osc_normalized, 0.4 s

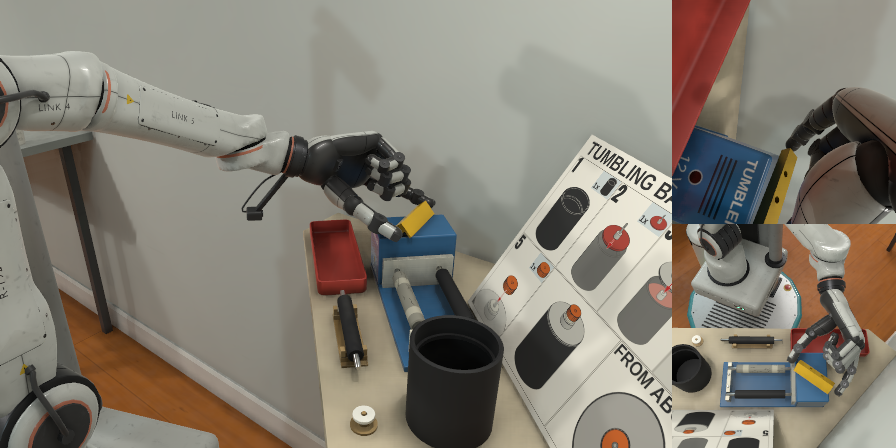R 406 465 110, 89 -21 -41, 22 97 -1, 78, tips 22 -1 177, 21 134 178, 9 62 97, -14 60 84, -31 58 75. Camera 535 -345 487, -27 86 -43, 96 29 -1

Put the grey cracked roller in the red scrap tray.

[0.003, 0.000, 0.014, 0.000, 0.000, 0.000, -0.14, -0.006, 0.003, 0.000, 0.000, 0.000, 0.000, 0.000, 0.008, 0.025, 0.001, -0.009, 0.046, 0.000, -0.003, 0.023]
